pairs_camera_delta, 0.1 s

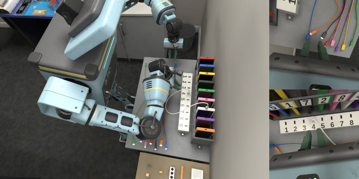R 248 -14 1014, 64 47 60, -12 84 -52, 17. L 242 -208 1148, 10 71 70, -97 -10 24, 23. Base. Camera 1025, -16 -47 -87

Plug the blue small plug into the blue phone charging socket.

R: position x=-31 y=+2 z=-3 rotation rx=-5.1 ry=-7.3 rz=-0.9 | L: position x=+2 y=+1 z=+4 rotation rx=+1.0 ry=+0.1 rz=-0.2 | base forward=+0 left=+0 turn_left=+0.0
